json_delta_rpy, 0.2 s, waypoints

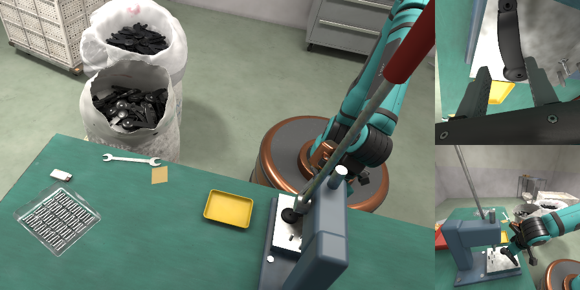R 558 -169 93, 22 -36 -91, 85 53 0, 41. Camera 1132 -366 846, -68 -8 -73, -23 97 11

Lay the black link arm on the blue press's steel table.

{"arm": {"position": {"x": -32.8, "y": 0.4, "z": 40.0}, "rotation": {"roll": -0.1, "pitch": 0.0, "yaw": 0.0}}}
